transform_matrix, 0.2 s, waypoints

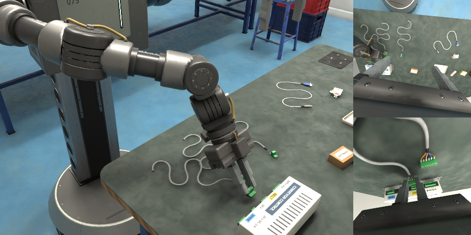R 722 71 33, 61 9 -78, -15 99 0, 19. L 560 296 330, 0 0 -100, 0 100 0, 110. Camera 1061 -373 611, -66 47 -58, 58 82 1
right matrix: -0.776 -0.150 0.613 0.722 -0.120 0.989 0.090 0.071 -0.620 -0.004 -0.785 0.033; gripper: 0.019
left matrix: -1.000 0.000 -0.001 0.560 0.000 1.000 0.000 0.296 0.001 0.000 -1.000 0.330; gripper: 0.110

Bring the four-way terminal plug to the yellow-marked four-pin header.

right matrix: -0.776 -0.150 0.613 0.727 -0.120 0.989 0.090 0.073 -0.620 -0.004 -0.785 0.035; gripper: 0.000
left matrix: -1.000 0.000 0.000 0.560 0.000 1.000 0.000 0.296 0.000 0.000 -1.000 0.330
